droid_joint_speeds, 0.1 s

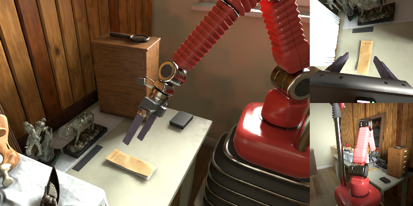R joints -37 25 117 61 13 -16, 488 420 846, 30 47 -83, 1 -87 -49, 99. Camera 124 983 1416, 38 -76 -53, -89 -46 2

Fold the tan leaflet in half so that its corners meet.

[-0.06, -0.06, -0.08, -1.11, 0.05, 1.10, 0.20]
